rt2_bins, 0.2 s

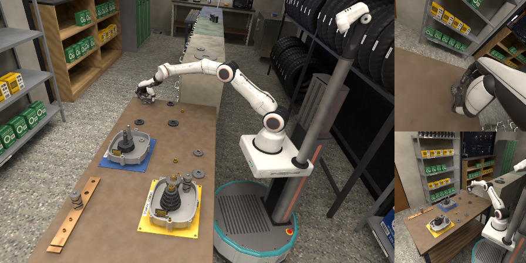R 747 -505 10, 3 -2 -100, 80 -60 4, 18, tips 24 39 155, 24 94 157, 9 62 105, -14 57 94, -30 55 85. Base. Camera 703 1017 839, -18 -80 -57, -98 15 10

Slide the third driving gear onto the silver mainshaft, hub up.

0 128 128 128 128 128 128 224 128 130 128 128 126 128 128 128 128 128 128 128 128 128 128 128 128 128
